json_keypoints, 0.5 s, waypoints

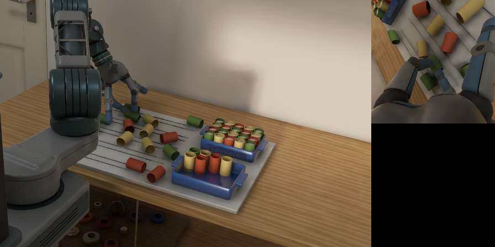R 631 41 54, 1 -57 -82, -1 82 -57, 5, tips 0 -11 158, 124 0 138, 0 13 159, -124 0 138. Base. Camera -736 -620 764, 85 29 -44, 37 -93 9
{"arm": {"points": [629.6, 109.6, 152.4, 631.0, 30.8, 61.1, 630.7, 51.4, 46.8], "thumb": [0.0, -11.4, 158.5], "index": [123.6, 0.0, 138.5], "middle": [0.0, 12.6, 158.5], "ring": [-123.8, 0.0, 138.3]}, "base": [0.0, 0.0, 0.000]}

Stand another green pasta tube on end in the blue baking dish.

{"arm": {"points": [629.2, 109.8, 162.6, 630.6, 33.0, 69.8, 630.3, 49.5, 58.4], "thumb": [0.0, -7.1, 156.3], "index": [118.6, 0.0, 142.7], "middle": [0.0, 7.4, 155.5], "ring": [-120.1, 0.0, 141.5]}}
